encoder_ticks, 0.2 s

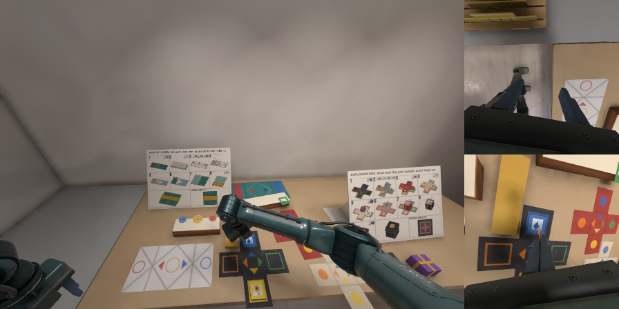R joints 53 15 -74 88 35 -106 40, 467 -85 887, 20 -32 -92, 38 -85 38, 0. L joints 84 96 -109 131 -106 71 112, 271 382 942, 0 -1 -100, 96 -26 1, 65. Torso joints 480. Base. Camera 120 -6 1433, 86 -6 -50, -6 -100 0
2648,2216,1204,3055,2450,846,2503,0,3008,3146,812,3539,845,2857,3319,65,480,0,0,2048

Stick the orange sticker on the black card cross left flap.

2650,2161,1194,3012,2469,792,2611,0,3010,3147,814,3541,848,2861,3318,65,479,0,0,2048
